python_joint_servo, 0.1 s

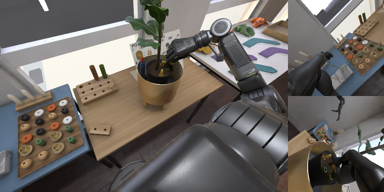R joints -9 63 35 100 116 -82 -82, 376 -429 315, 46 19 -86, 17 94 30, 1, tips 15 34 125, 16 57 126, 7 44 69, -10 40 62, -22 40 56. L joints 101 97 -87 121 89 -65 11, 371 402 339, 0 0 -100, -97 26 0, 96, tips 14 31 112, 21 -124 112, 4 -125 113, -13 -125 110, -29 -121 89. Torso joints 315. Base. Head -36 52. Camera 63 -45 678, 48 -36 -80, -59 -81 1
right.servo_j([-0.154, 1.099, 0.614, 1.749, 2.023, -1.437, -1.429])
right.gripper.move(0.001)
right.move_thumb(0.015, 0.034, 0.125)
right.move_index(0.016, 0.057, 0.126)
right.move_middle(0.007, 0.044, 0.069)
right.move_ring(-0.010, 0.040, 0.062)
right.move_little(-0.022, 0.040, 0.056)
left.servo_j([1.765, 1.689, -1.516, 2.115, 1.557, -1.138, 0.191])
left.gripper.move(0.096)
left.move_thumb(0.014, 0.031, 0.112)
left.move_index(0.021, -0.124, 0.112)
left.move_middle(0.004, -0.125, 0.113)
left.move_ring(-0.013, -0.125, 0.110)
left.move_little(-0.029, -0.121, 0.089)
torso.move(0.315)
base.move(0.000, 0.000, 0.000)
head.move(-0.629, 0.904)

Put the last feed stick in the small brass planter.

right.servo_j([-0.116, 1.150, 0.551, 1.673, 2.100, -1.432, -1.289])
right.gripper.move(0.000)
right.move_thumb(0.015, 0.041, 0.123)
right.move_index(0.017, 0.052, 0.124)
right.move_middle(0.007, 0.044, 0.070)
right.move_little(-0.021, 0.040, 0.056)
left.move_thumb(0.015, 0.031, 0.112)
left.move_index(0.021, -0.124, 0.111)
left.move_little(-0.029, -0.121, 0.088)
head.move(-0.627, 0.903)
